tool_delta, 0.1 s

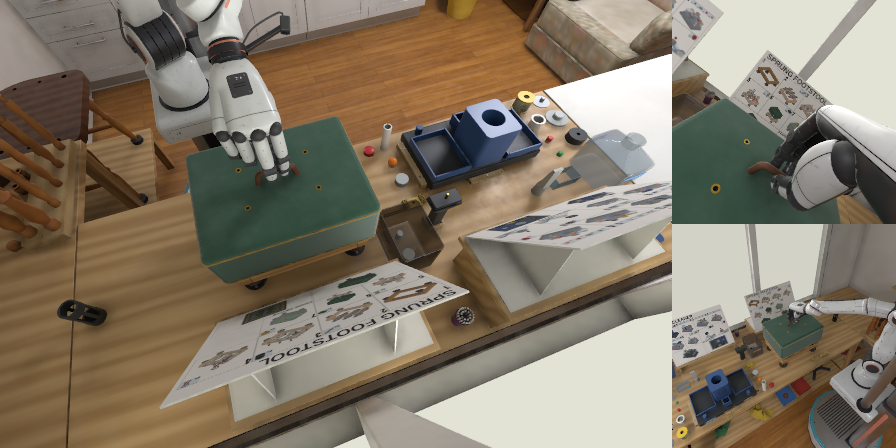R -132 490 385, 5 98 -21, 33 -21 -92, 5, tips 21 51 176, 34 78 178, 8 78 178, -14 61 79, -31 59 72. Base. Camera 798, -2 89 46, 100 2 0

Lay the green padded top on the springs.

R502498503500499502495t504538483i496481492m499482490r500500500l501500500 B500500500
